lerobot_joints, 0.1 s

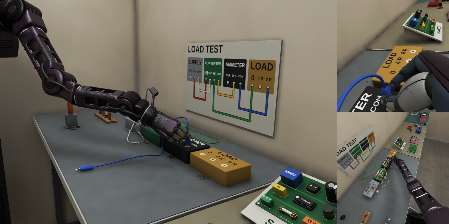R joints -17 34 88 52 32 -26 47, 47 -784 81, 61 -49 -63, -61 -79 1, 1, tips 13 30 104, 13 49 105, 5 38 53, -9 35 47, -18 35 43. Torso joints 791. Base. Camera -749 -1009 337, 92 33 -21, 34 -94 0
{"j1.pos": -16.9, "j2.pos": 33.7, "j3.pos": 87.7, "j4.pos": 52.3, "j5.pos": 32.3, "j6.pos": -25.9, "j7.pos": 47.1, "grip.pos": 2, "thumb_x.pos": 13.1, "thumb_y.pos": 29.8, "thumb_z.pos": 104.3, "index_x.pos": 13.1, "index_y.pos": 49.3, "index_z.pos": 105.4, "middle_x.pos": 5.4, "middle_y.pos": 38.0, "middle_z.pos": 52.5, "ring_x.pos": -8.6, "ring_y.pos": 35.4, "ring_z.pos": 46.9, "little_x.pos": -18.1, "little_y.pos": 34.7, "little_z.pos": 42.6, "t1.pos": 791.3, "forward.pos": 0.0, "left.pos": 0.0, "turn_left.pos": 0.0}

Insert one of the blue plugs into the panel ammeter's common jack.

{"j1.pos": -17.0, "j2.pos": 34.2, "j3.pos": 87.0, "j4.pos": 50.2, "j5.pos": 33.7, "j6.pos": -24.4, "j7.pos": 46.1, "grip.pos": 0, "thumb_x.pos": 14.6, "thumb_y.pos": 44.5, "thumb_z.pos": 98.8, "index_x.pos": 15.6, "index_y.pos": 33.6, "index_z.pos": 99.4, "middle_x.pos": 5.4, "middle_y.pos": 38.0, "middle_z.pos": 52.4, "ring_x.pos": -8.7, "ring_y.pos": 35.6, "ring_z.pos": 46.6, "little_x.pos": -17.5, "little_y.pos": 33.9, "little_z.pos": 43.3, "t1.pos": 791.2, "forward.pos": 0.0, "left.pos": -0.1, "turn_left.pos": 0.0}
